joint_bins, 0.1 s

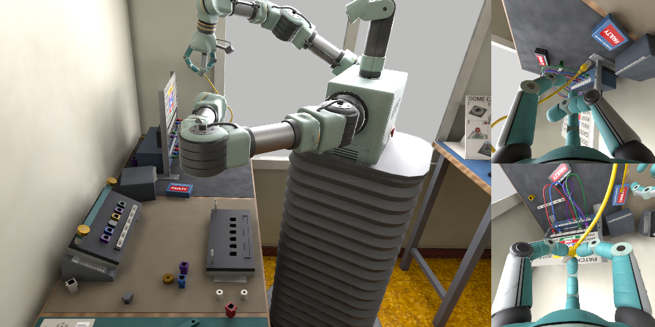R joints 121 -10 -101 48 148 -116 18, 576 78 396, 25 -6 -97, 24 97 0, 13, tips 0 -16 132, 12 7 132, -13 6 132. L joints 92 66 -94 130 92 -63 -3, 470 206 190, 43 -42 -80, 8 90 -43, 31, tips 0 -29 102, 18 -11 146, -18 -10 147. Torso joints 413. Base. Camera -144 1034 697, 42 -77 -48, -87 -50 5

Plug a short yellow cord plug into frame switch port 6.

128 128 128 129 128 128 129 0 128 128 128 128 128 128 128 128 128 127 126 128 127 126 128 130 55 128 128 128 128 128 128 128 128 128 128 128 128 128
